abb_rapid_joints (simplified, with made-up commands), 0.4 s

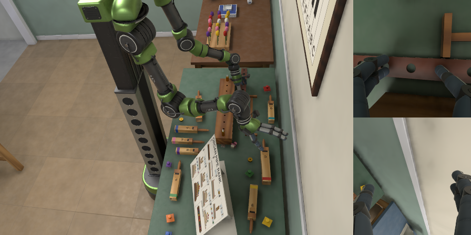R joints 20 11 109 -2 -103 -3, 620 -421 418, 79 -28 -55, 53 -13 84, 126, tips 0 -75 146, 12 74 147, -12 74 147. L joints 16 8 52 40 -62 41, 502 283 26, 34 14 -93, -8 -98 -17, 78, tips 0 48 146, 12 -47 147, -12 -47 146. Torso joints 838. Base. Camera 492 -1175 1481, -21 62 -76, 98 15 -14
T_ROB_R: MoveAbsJ [20.1,11.3,109.3,-2.2,-103.4,-3.4], v10, fine, tool0;
T_ROB_R: g_MoveTo 126.1;
T_ROB_R: Set_thumb [0.0,-74.9,145.6];
T_ROB_R: Set_index [11.5,73.7,146.7];
T_ROB_R: Set_middle [-11.5,73.7,146.7];
T_ROB_L: MoveAbsJ [16.3,7.8,51.5,39.9,-62.1,40.6], v10, fine, tool0;
T_ROB_L: g_MoveTo 77.5;
T_ROB_L: Set_thumb [0.0,48.1,146.0];
T_ROB_L: Set_index [11.5,-46.6,146.6];
T_ROB_L: Set_middle [-11.5,-46.6,146.2];
Set_torso [837.6];
Set_base [0.0,0.0,0.0];

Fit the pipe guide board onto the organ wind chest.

T_ROB_R: Set_index [11.5,73.6,146.8];
T_ROB_R: Set_middle [-11.5,73.6,146.8];
T_ROB_L: MoveAbsJ [22.0,9.9,48.6,40.2,-59.4,42.7], v150, fine, tool0;
T_ROB_L: g_MoveTo 77.2;
T_ROB_L: Set_thumb [0.0,46.9,146.2];
T_ROB_L: Set_index [11.5,-46.9,146.6];
T_ROB_L: Set_middle [-11.5,-46.9,146.2];
